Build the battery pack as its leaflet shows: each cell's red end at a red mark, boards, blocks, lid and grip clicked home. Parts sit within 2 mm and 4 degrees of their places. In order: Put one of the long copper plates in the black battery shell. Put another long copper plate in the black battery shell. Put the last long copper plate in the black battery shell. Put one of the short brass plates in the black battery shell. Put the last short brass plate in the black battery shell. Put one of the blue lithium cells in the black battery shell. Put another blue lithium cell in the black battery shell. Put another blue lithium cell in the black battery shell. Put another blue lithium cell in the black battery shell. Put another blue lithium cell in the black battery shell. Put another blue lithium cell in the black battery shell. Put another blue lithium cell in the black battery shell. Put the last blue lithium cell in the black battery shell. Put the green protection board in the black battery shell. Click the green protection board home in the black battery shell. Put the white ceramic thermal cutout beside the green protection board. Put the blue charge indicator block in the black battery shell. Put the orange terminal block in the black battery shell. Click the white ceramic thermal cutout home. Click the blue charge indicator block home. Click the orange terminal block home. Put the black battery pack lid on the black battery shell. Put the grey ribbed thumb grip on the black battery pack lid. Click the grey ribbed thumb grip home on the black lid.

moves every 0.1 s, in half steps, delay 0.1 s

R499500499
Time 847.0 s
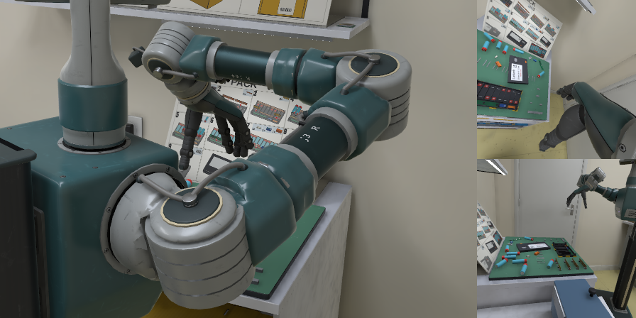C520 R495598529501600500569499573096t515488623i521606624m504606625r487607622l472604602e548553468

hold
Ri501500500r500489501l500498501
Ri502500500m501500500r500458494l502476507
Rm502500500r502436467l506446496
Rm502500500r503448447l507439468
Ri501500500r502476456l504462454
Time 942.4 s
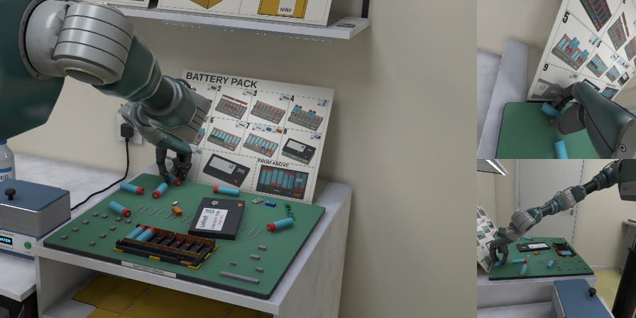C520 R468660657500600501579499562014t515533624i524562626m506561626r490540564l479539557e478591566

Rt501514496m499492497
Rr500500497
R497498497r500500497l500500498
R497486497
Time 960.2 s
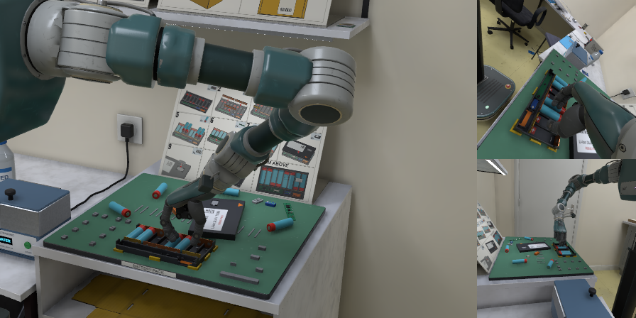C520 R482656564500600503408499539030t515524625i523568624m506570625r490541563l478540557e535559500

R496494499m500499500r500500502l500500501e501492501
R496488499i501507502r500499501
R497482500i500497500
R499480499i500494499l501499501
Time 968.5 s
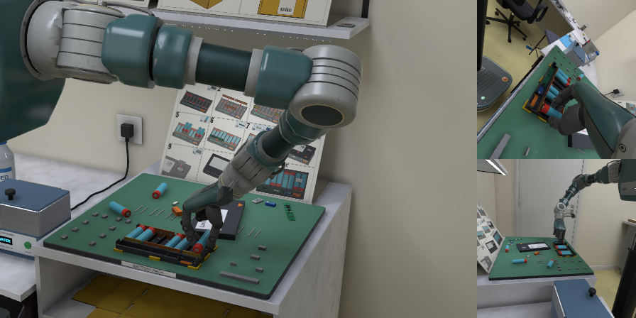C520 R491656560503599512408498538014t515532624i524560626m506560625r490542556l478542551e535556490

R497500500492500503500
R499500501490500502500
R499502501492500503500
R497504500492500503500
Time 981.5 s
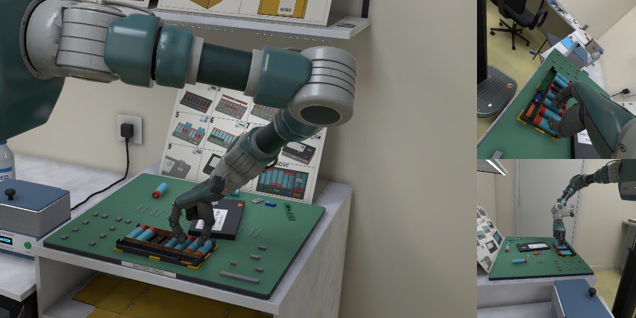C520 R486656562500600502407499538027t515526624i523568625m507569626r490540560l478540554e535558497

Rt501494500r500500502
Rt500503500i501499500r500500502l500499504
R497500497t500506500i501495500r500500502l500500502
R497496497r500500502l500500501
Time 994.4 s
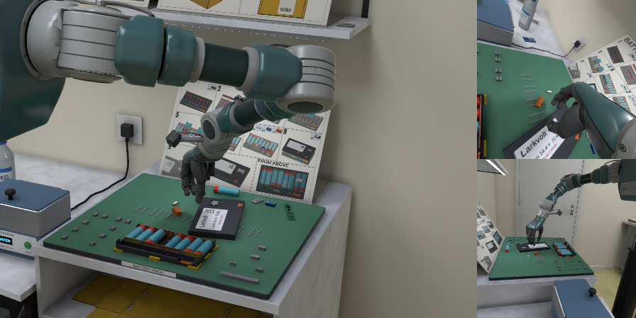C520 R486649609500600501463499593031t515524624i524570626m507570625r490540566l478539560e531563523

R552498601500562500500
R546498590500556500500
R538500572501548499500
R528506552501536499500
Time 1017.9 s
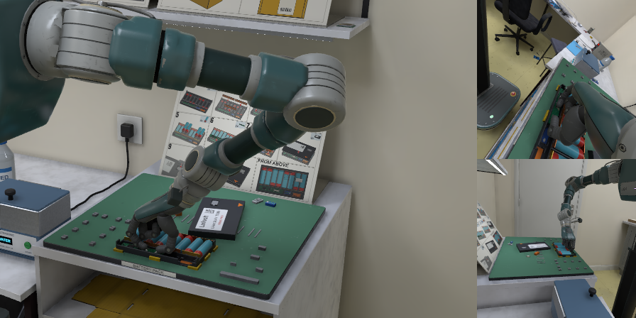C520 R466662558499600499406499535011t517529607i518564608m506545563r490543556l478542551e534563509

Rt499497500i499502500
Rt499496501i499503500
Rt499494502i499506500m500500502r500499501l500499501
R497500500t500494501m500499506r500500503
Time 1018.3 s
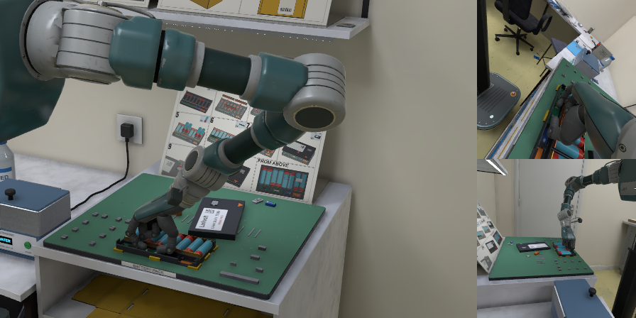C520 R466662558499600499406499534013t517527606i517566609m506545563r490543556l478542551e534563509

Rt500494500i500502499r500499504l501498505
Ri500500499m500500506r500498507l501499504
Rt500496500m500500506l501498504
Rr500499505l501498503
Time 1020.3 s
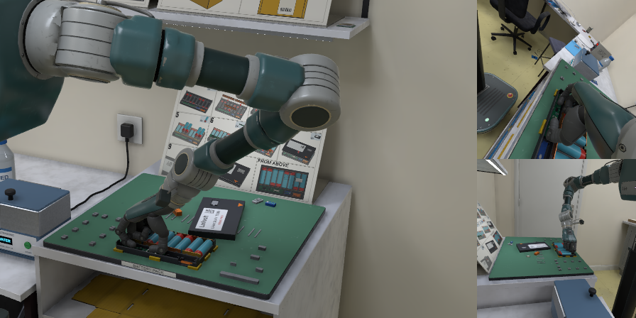C520 R461664560499600500407499536017t517524605i517568606m506544574r490540566l479539559e533565514

Rt500504500i500498500m500500497r500500497
Ri500501501m500500497l501500498
R493506496t499501501i499503501m500500499r500500499l501500500
R493498496t499497501i499505501m500500503r500500502l500500502
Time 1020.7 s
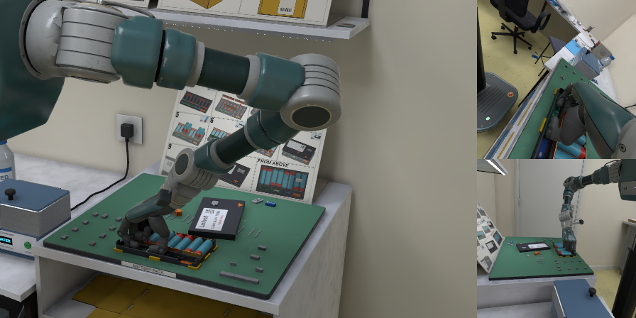C520 R462664560499600500407499536013t518527605i518565606m506544569r490540562l479539556e533565514

R491488498t499495501i499507501m500500505r500501503l500500503
R491478498t499494502r500501503l500500503
R494474497t499496501i499505501r500500502
R497474500500504500500t500499500m500500501
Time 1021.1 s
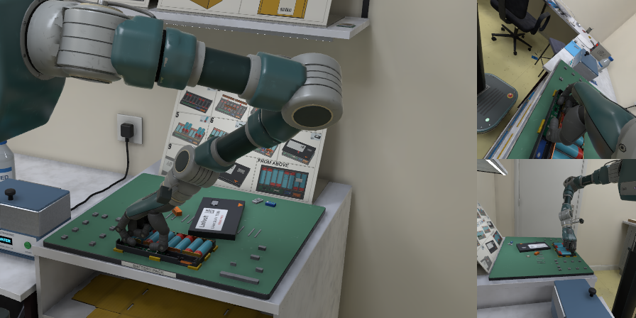C520 R461661561498600500407498536019t517523606i517571607m506544573r490541565l479539558e533564512

R499470513500512500500i500500501
R503470527500524500500i500499500
R507480549500540500500
R509492567501556499500e495534485
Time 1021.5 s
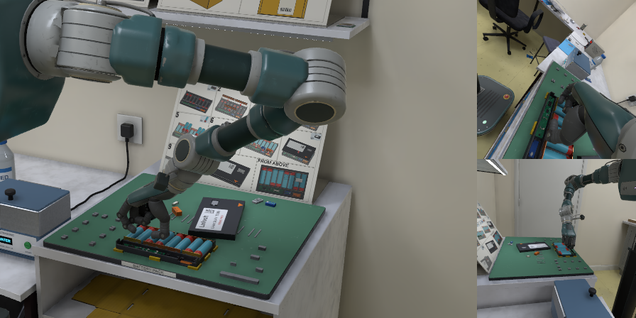C520 R462655563498600500411498545021t517522606i517572608m506543574r490540566l479539559e534561510

R511498580501566499500
R514500583500572497500
R516498587501574499500
R516498590501574499500
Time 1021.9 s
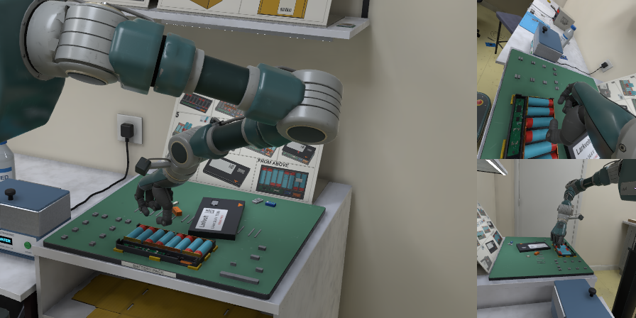C520 R465654580499600500440499580021t517522606i517572608m506544574r490540566l479539559e532571508

R516500590501576499500
R516500590500576497500
R515500588500574497500e458552562
R513500584500570497500e454544569
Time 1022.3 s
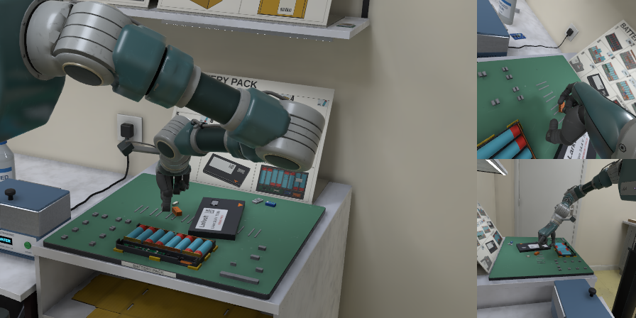C520 R469654600499600500492500600021t517522606i517572608m506544574r490540566l479539559e525585516

R511500574500562497500
R509502562499554499500
R507508546499540499500
R504516531500528497500
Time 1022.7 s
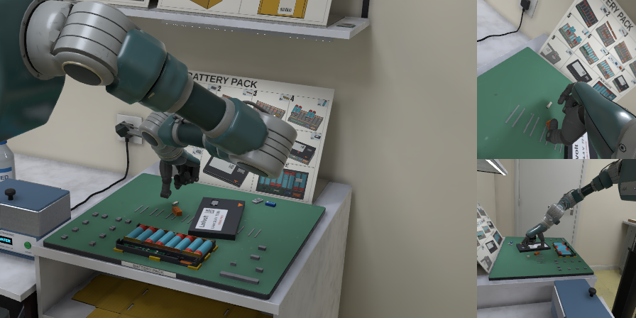C520 R473654617499600500538500592021t517522606i517572608m506544574r490540566l479539559e515593529

R501520517501516499500
R497522506501508499500
R499518501
R497510500
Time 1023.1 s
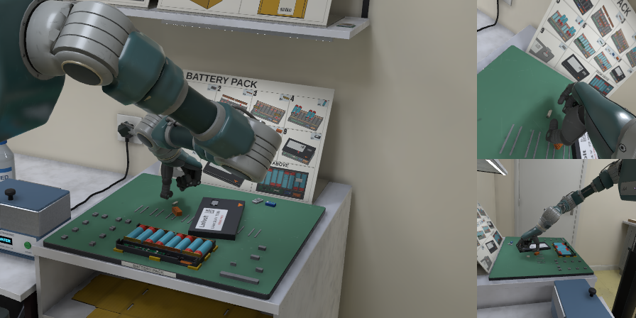C520 R474658621500600500551500586021t517522606i517572608m506544574r490540566l479539559e510597533

hold
hold
hold
R494508497500504500500
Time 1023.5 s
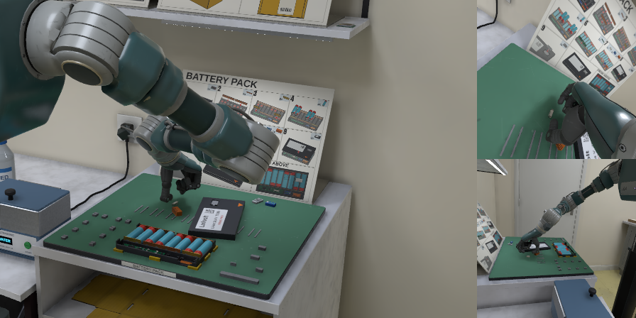C520 R474660622500600500552500586021t517522606i517572608m506544574r490540566l479539559e509598534

R493516499500508500500t500503500i501497499m500500499r500500499
R493518499t500502500i500498500m500500501r499500500
R496516499t500501500m499500500
R496512499t500503499i500497499m500500498r500500499l500500499
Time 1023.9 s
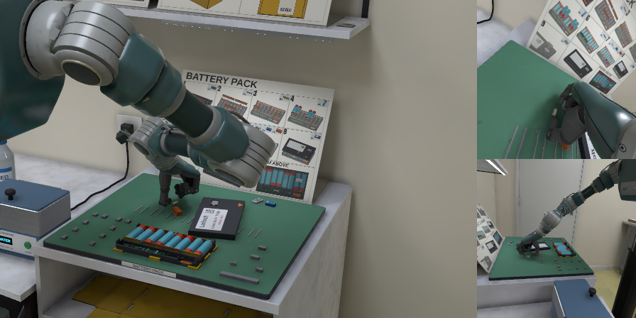C520 R473663622500600500555500584018t517524606i517570607m506543574r490540565l479539559e507599534

R497508500t500499500i500499500m500500499r500500501l500500501e500496506
Rt500502500i500497500r500500499l500500499e502494504
Rt500500501i500501501m500500502r500500501l500500501
Rm500500501
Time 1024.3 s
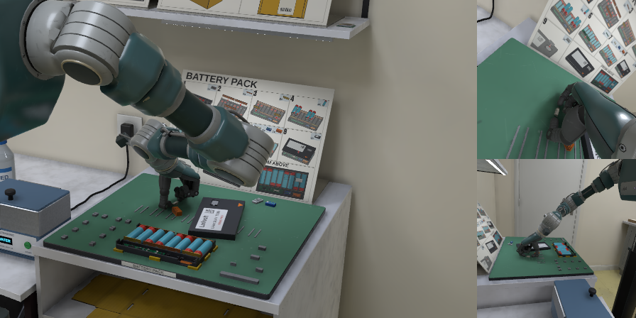C520 R473665622500600500555500584016t517525606i517568607m506543573r490540565l479539559e507599535

hold
Rt500502500i500497500
Rt500505500i500495500
Rt501505500
Ri501495500
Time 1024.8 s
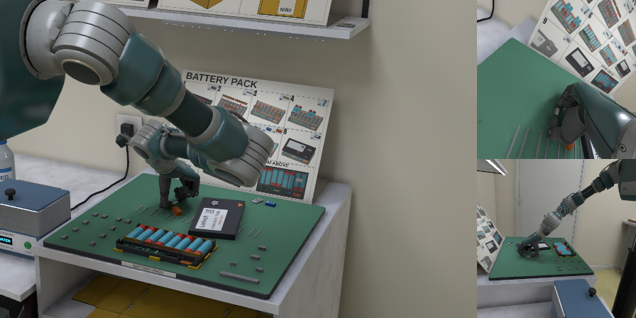C520 R473665622500600500555500584012t517528607i517565608m506543574r490540566l479539560e507599534

Ri501495500
Rt500501500i501495500
Rt500498499i500499499
Rt500501498i500498498m500500499r500500499l500500499
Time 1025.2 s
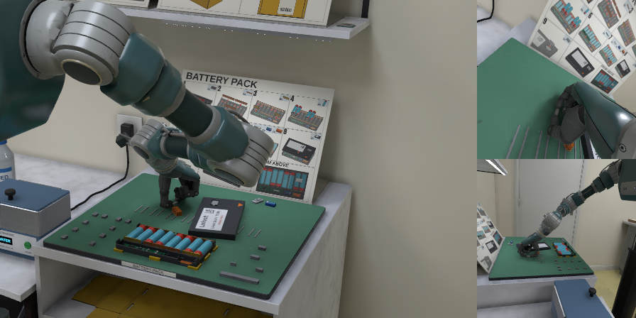C520 R473665622500600500555500584008t518530607i518561608m506543574r490540566l479539560e507599534

Rt500504498i500496498m500500497r500500497l501500497
hold
Ri501495498m500500497r500500497
R499500499t500505498i501492496m500500497r500500497l501500497
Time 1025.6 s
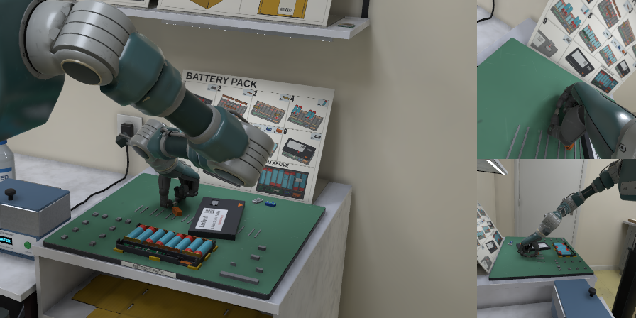C520 R473664622500600500555500584007t518531606i518562608m506543571r490540563l479539557e507599534

Rm500500497
Rm500500497r500500497
Rm500500497r500500497l500500498
R499500499
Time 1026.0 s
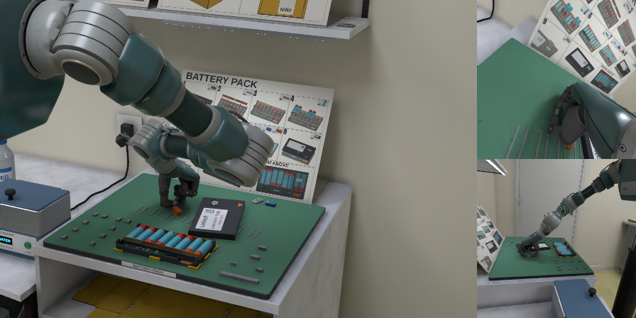C520 R473664622500600500555500584007t518531606i518562608m506543568r490540560l479539555e507599534

R499496499m500500497r500501497l500501498
R499492499
R497480500
R497468497m500501498r499501499l500501499
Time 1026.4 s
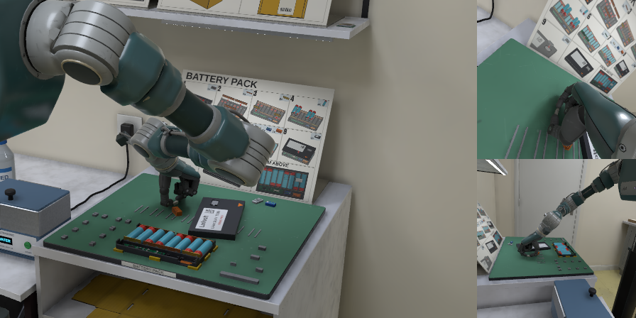C520 R473663621500600500555500584007t518531607i518561608m506543564r490541557l479540552e507599534

R497458492500494500500
R496454480500484500500
R495466458500466500500m500501500r500502499l500501499
R492482437500448500500
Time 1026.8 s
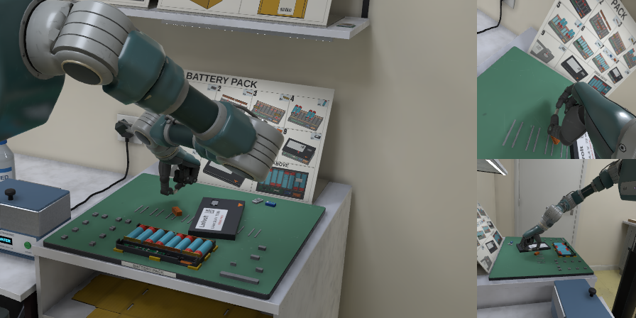C520 R472655619500600500547500588007t518531607i518561608m506544563r490541557l478541551e511596533

R491492417500434500500e563452427
R488498406499426501500e561442423
R488500403499422501500e554438422
R486500402499420501500e546432431
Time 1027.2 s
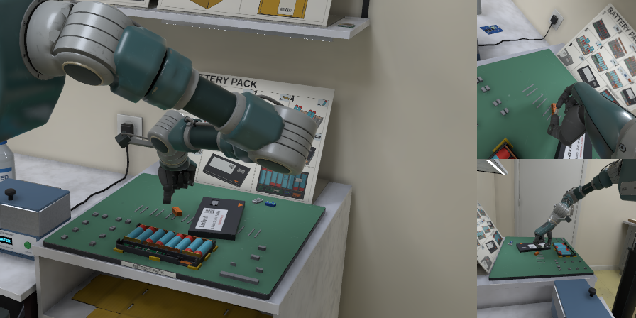C520 R471653600501600500498500600008t518531607i518561608m506545563r490543556l478542551e524587518

R488500400499420501500e539428444
R489500401500420503500e533424457
R490500410500426503500e524432473
R490498416499432501500e516438488
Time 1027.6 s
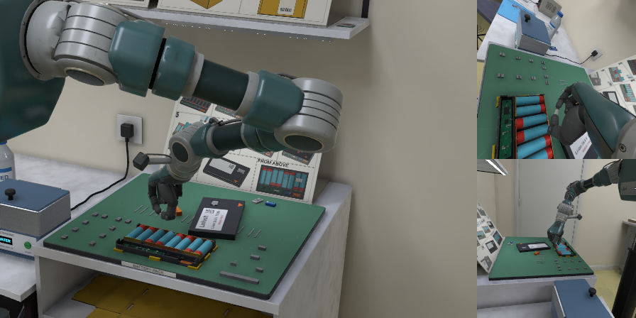C520 R469653579500600500442500582008t518531607i518561608m506545563r490543556l478542551e532572506

R490500421497436500500e513446498
R491502430499442501500e508460500
R491506444499454501500e503480500
R492512458500466500500
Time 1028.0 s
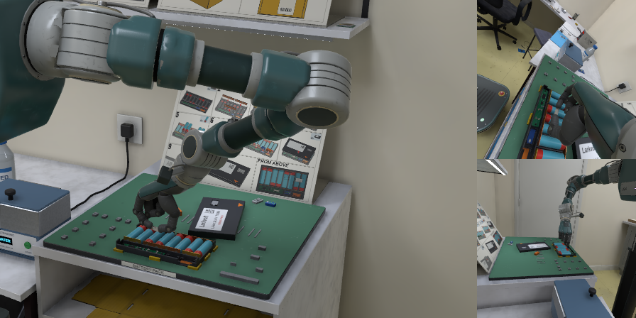C520 R467653563500600500413500549008t518531607i518561608m506545563r490543556l478542551e535561504

R494520473500478500500
R495526485497490500500
R497520495497496500500
R497512497
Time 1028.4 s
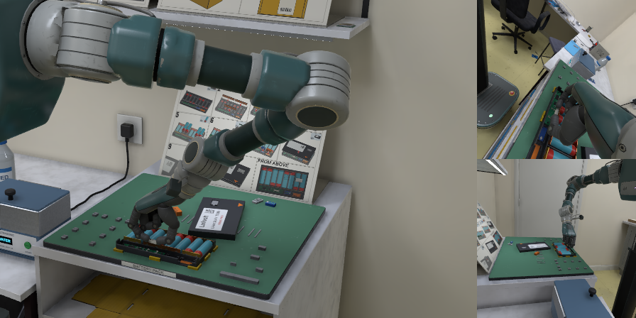C520 R467658558500600499407500536008t518531607i518561608m506545563r490543556l478542551e535561504

hold
hold
R497500500
hold
hold
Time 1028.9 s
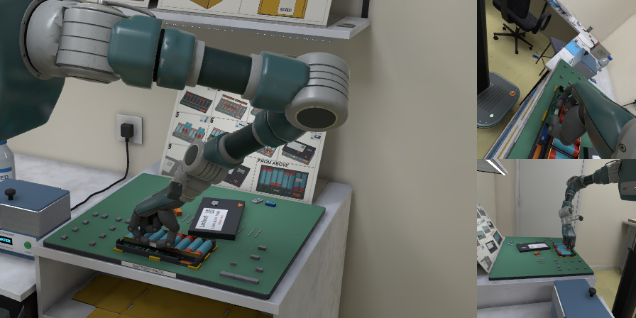C520 R467659558500600499407500536008t518531607i518561608m506545563r490543556l478542551e534562505

hold
R494504500501500501500
R493510502500500503500
R493512502
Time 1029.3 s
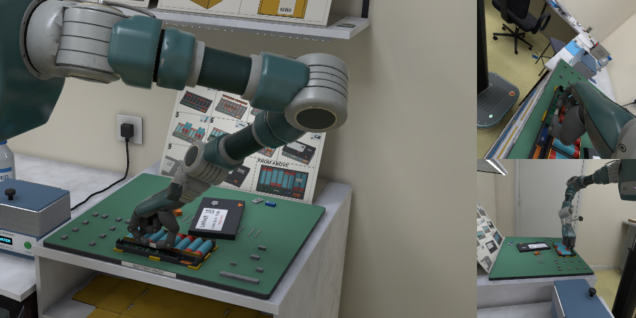C520 R467660558499600500407499536008t518531607i518561608m506545563r490543556l478542551e534563505

R494508500499500501500
R496506499
R497504497
R497504497
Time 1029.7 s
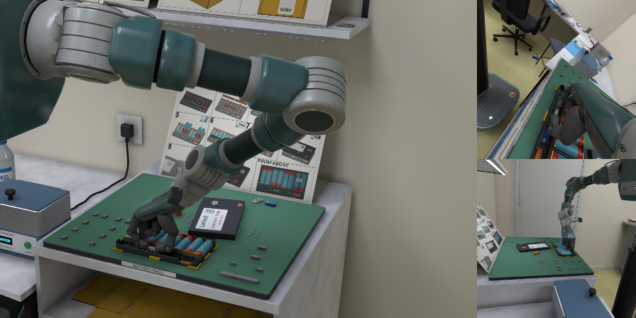C520 R466662558498600499407498536008t518531607i518561608m506545563r490543556l478542551e534564506

hold
R497502500
hold
hold
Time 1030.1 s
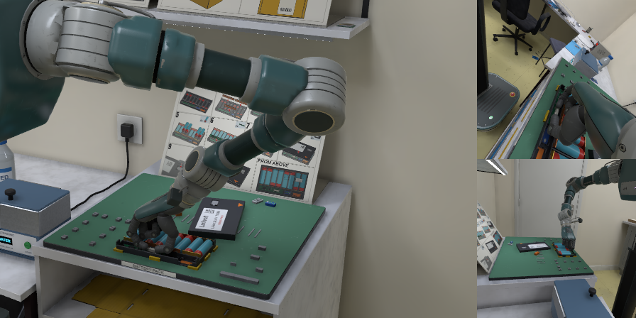C520 R466662558498600499407499536008t518531607i518562608m506545563r490543556l478542551e534564507

hold
Rt498505497
hold
Rt499503499i501496499
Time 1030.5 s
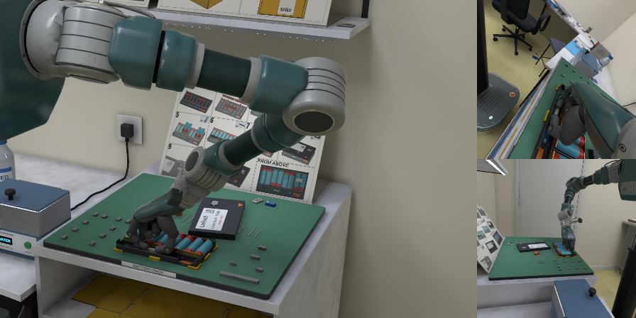C520 R466662558498600499407498536008t518531607i518562608m506545563r490543556l478542551e534565507

Rt501500500i500499500
Rt500499500i500501500
Rt500498500i500502500
Rt500497501i500503500
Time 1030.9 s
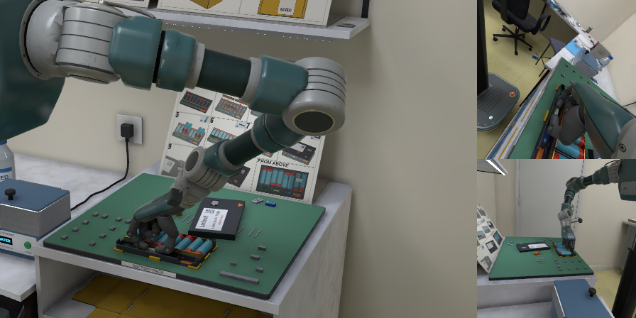C520 R466662558498600499407498536008t518530607i518562608m506545563r490543556l478542551e534565507

Rt500497500i500503500
Ri500503500m500499503r500499502l500499501
hold
R497498497
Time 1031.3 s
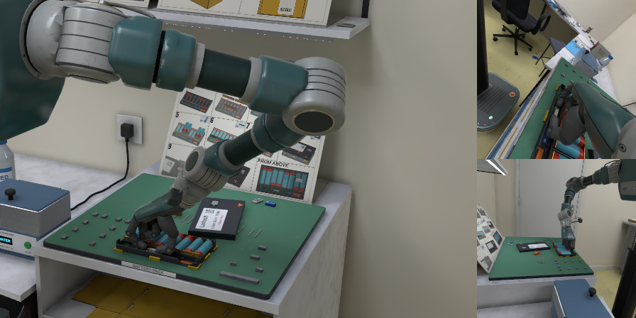C520 R466662558498600499407498536013t518528606i518566608m506545565r490542557l478541551e534565507

R497496497t499499500r500500501l501500501
R496492499r500500501l501500501
R496488499t499500500m500500504r500499504l500500503
R497484500i500500499m500500506r500499505l500499503
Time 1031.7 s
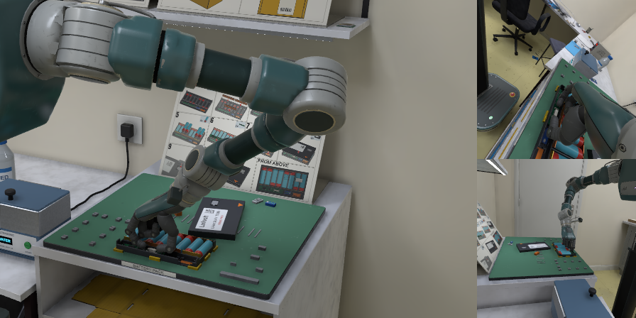C520 R466661558498600499407498536014t518527606i518566608m506544566r490542558l478541552e534564506

R499478499500502500500t500501500m500500506
R503474503500508500500m500500504r500499504l501498503
R509470511501518499500r500500502l501499503
R520476523501534499500m500500502r500500502l501499503e505480480
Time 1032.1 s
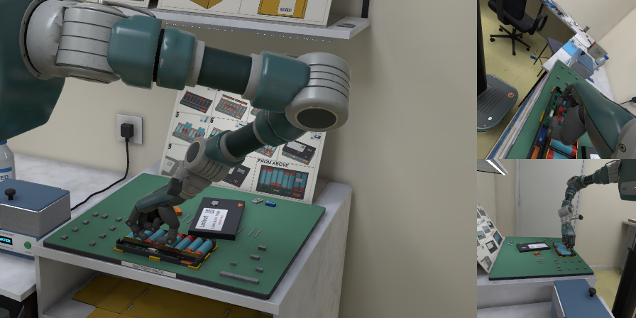C520 R467656559498600499408498540013t517528606i518566608m506544573r490540564l479539556e535562504

R530488535500552500500e502492477
R538496545500564500500r500500501l500500502e498514463
R541500545500568500500e493534451
R543500544500570500500e487546451
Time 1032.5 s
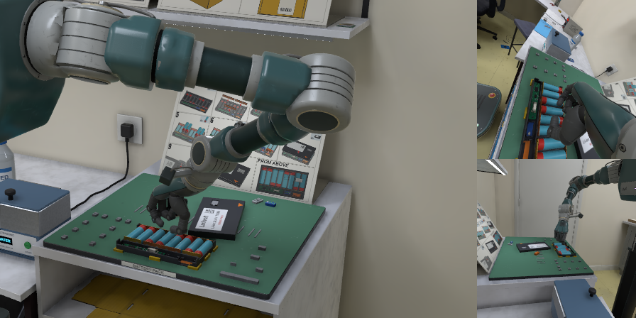C520 R475654567498600500431498573012t517528606i518566608m506544574r490541566l479539559e535561498

R546500547501574499500e488540468
R549500550500576497500e488538486
R548500554501578499500e489540501
R548500554501580499500
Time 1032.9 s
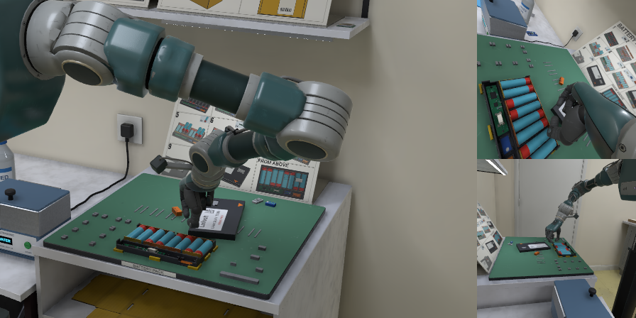C520 R485654578498600501479499598012t517528606i518566608m506544574r490541566l479539560e533570492

R551498554500580497500
R551498554500580497500
R550500553500580497500
R548500551499580499500
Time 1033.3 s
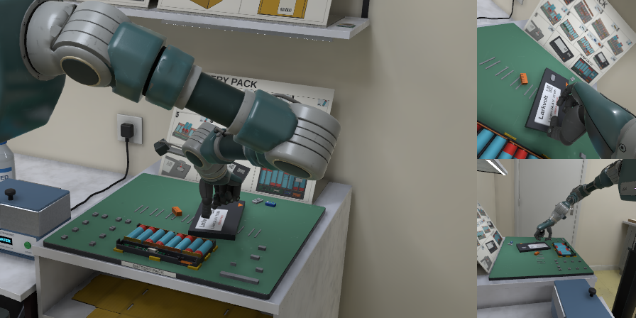C520 R497654590499600502538498592012t517528606i518566608m506544574r490541566l479539560e529580497

R548500551499580499500e471544568
R548500554499580499500e469538577
R548500554499580499500
R548500551496580499500
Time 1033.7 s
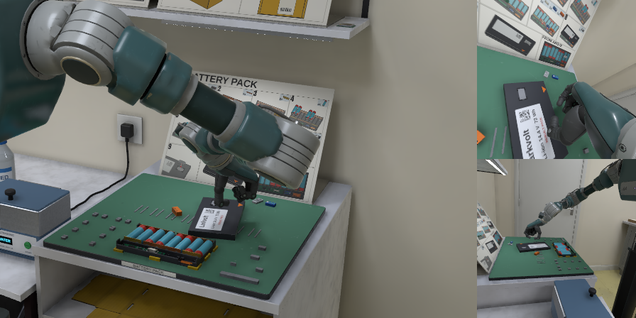C520 R509654602500600503584499555012t517528606i518566608m506544574r490541566l479539560e523589511

R548500551497580500500e454524593
R545500551497578500500e454506599
R545498551499576499500e446500602
R544498550499572499500e439492601
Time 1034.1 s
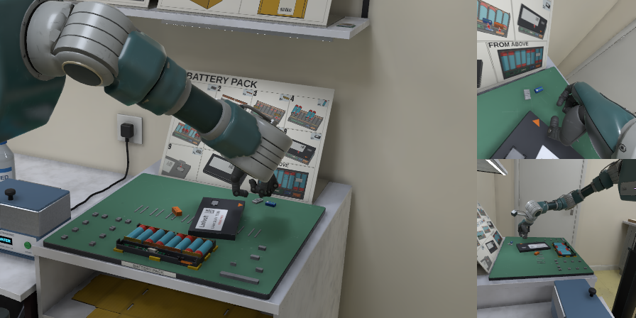C520 R520654614500600501600500498012t517528606i518566608m506544574r490541566l479539560e514594530

R538498542497564500500e440484597
R530500535499554499500
R521506524500540500500
R514512515500528500500
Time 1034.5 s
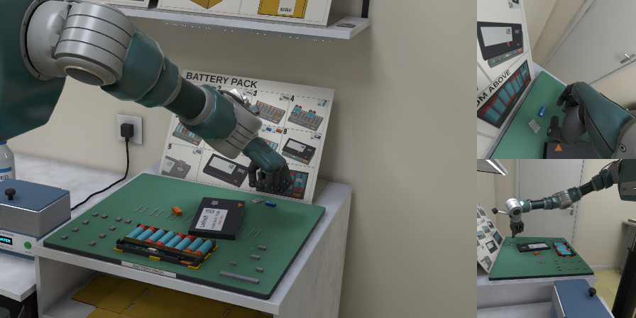C520 R529654623500600501589500454012t517528606i518566608m506544574r490541566l479539560e501592551

R506518508500516500500
R500520503501506499500
R499514499500502497500
R497508497
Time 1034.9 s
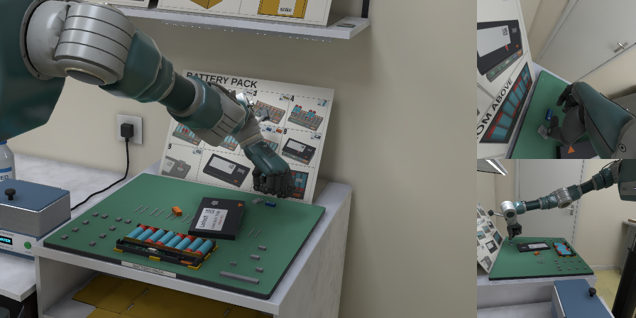C520 R531658625500600501583501445012t517528606i518566608m506544574r490541566l479539560e493589559

hold
hold
R497498497
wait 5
R497496495
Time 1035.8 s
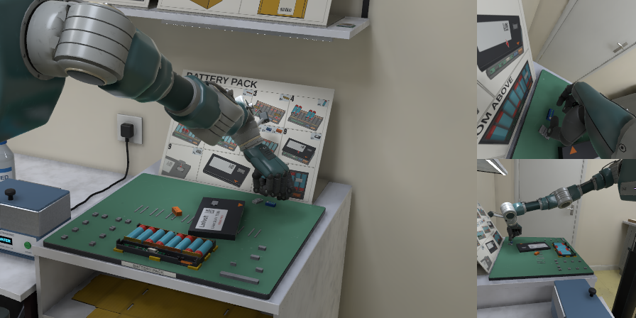C520 R531659625500600500583500445012t517528606i518566608m506544574r490541566l479539560e492589560

hold
hold
hold
R497506500500488500500t499496500i499503500
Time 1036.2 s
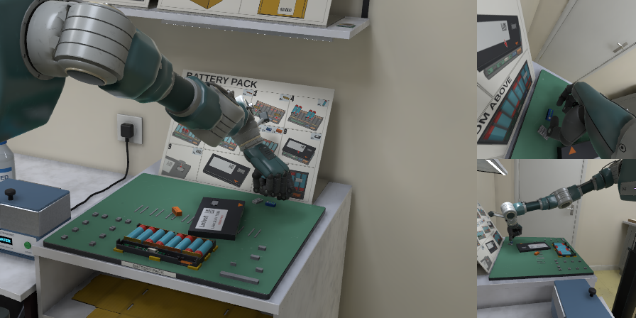C520 R531659625500600500583500445012t517528606i518566608m506544574r490541566l479539560e493589559

R499514501499480501500t499495500i499505500
R500518500499486501500i499504500
R499516499500494500500
R496512499t500499500
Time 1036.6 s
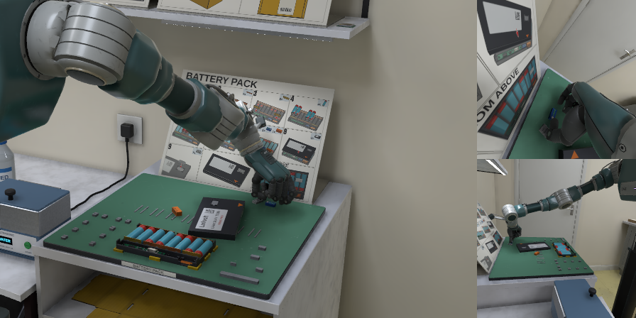C520 R531662625499600500588500453019t517523606i517571608m506544574r490541566l479539560e493590558

R497506497
hold
hold
Rt501502500i500497500
Rt501505500i501495500
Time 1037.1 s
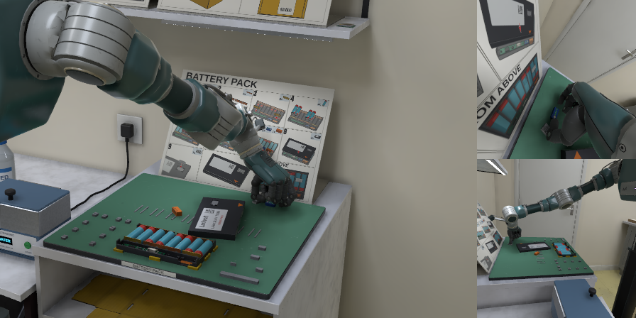C520 R531664626500600500589500453020t516523606i517571608m506544574r490541566l479539560e492590559

hold
Ri501495500
Ri500495500
Ri500495500
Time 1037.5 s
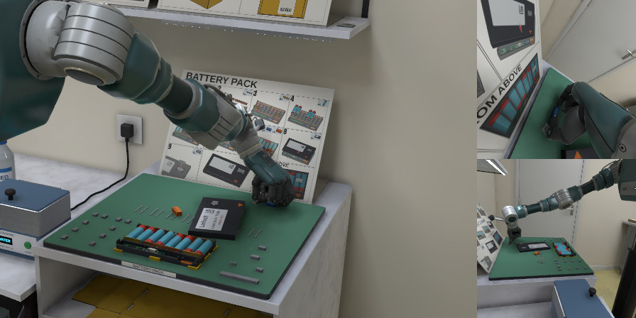C520 R531664626500600500589500454013t517527606i518566608m506544574r490541566l479539560e492590559

Rt500502500i500495500
Rt500499500i500499499
Rt501503499i501497498m500500498r500500499l500500498
Rt500506497i501494496m500500497r500500497l501500497
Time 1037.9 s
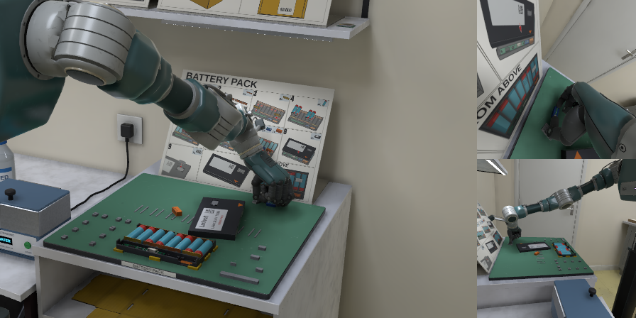C520 R531664626500600500588500453011t517528606i518563608m506544574r490541566l479539560e492590559

Rt500507498i501493497m500500497
Rm500500497r500500497l501501497
Rm500500497r500500497
Rm500500497l500500498
